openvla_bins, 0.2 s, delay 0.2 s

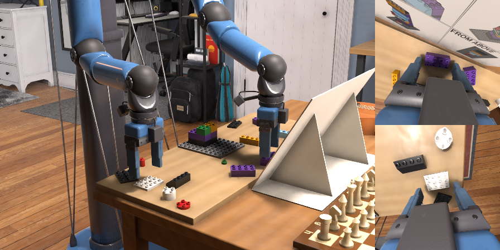R -105 106 1281, 1 95 31, -60 26 -76, 76. L 227 63 1409, 2 95 31, -42 29 -86, 76. Base. Camera 561, -1 -95 -31

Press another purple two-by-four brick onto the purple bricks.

128 128 128 128 128 128 205 128 133 130 128 127 128 205 128 128 128
